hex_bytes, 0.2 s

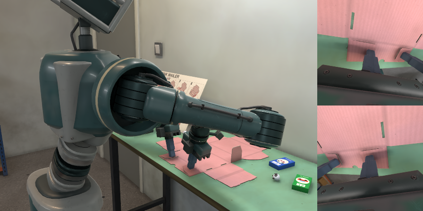R 115 484 981, -15 95 27, 51 30 -81, 0. L 49 482 1083, 17 95 -25, 52 -30 -80, 0. Base. Camera 504, 0 25 97, 100 1 0

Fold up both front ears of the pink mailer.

8147A16867727EA80FA2E80C80376982D7DC810FD0800800800
